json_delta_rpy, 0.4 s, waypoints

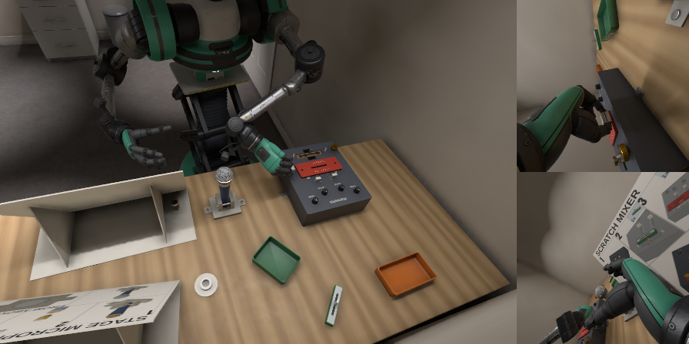R 393 -299 213, 45 88 16, 89 -46 0, 96, tips 15 -12 123, 21 106 124, 4 106 125, -13 107 122, -28 104 102. L 549 38 101, 13 82 -56, -99 16 -1, 9, tips 15 -30 124, 15 -63 125, 7 -44 68, -10 -40 60, -21 -40 55. Base. Camera 983 -368 744, -54 36 -76, 48 88 8

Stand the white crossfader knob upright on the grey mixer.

{"right": {"position": {"x": -0.1, "y": 0.2, "z": 0.1}}, "left": {"position": {"x": 0.8, "y": 4.0, "z": 15.9}, "rotation": {"roll": -17.7, "pitch": 2.8, "yaw": -0.6}, "grip": 0.00, "thumb": {"thumb_x": 1.3, "thumb_y": -17.0, "thumb_z": -5.1}, "index": {"index_x": 2.4, "index_y": 16.6, "index_z": -5.8}, "middle": {"middle_x": 0.1, "middle_y": 0.0, "middle_z": -4.4}, "ring": {"ring_x": 0.0, "ring_y": -1.0, "ring_z": -3.0}, "little": {"little_x": -0.1, "little_y": -1.3, "little_z": -3.1}}, "base": {"forward": 0.1, "left": 0.0, "turn_left": 0.0}}
